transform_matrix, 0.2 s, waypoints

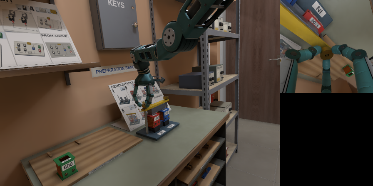R 592 -199 996, -6 26 -96, -23 94 26, 26, tips 0 -21 153, 19 11 152, -18 10 153. Base. Camera 126 383 1203, 63 -75 -20, -78 -62 -11
matrix: -0.971 -0.231 -0.056 0.592 -0.237 0.937 0.257 -0.199 -0.006 0.263 -0.965 0.996; gripper: 0.026; thumb: 0.000 -0.021 0.153; index: 0.019 0.011 0.152; middle: -0.018 0.010 0.153
base: 0.000 0.000 0.000

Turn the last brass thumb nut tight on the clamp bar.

matrix: -0.958 0.277 0.076 0.591 0.287 0.925 0.250 -0.198 -0.001 0.261 -0.965 0.996; gripper: 0.010; thumb: 0.000 -0.010 0.148; index: 0.007 0.004 0.146; middle: -0.005 0.003 0.146
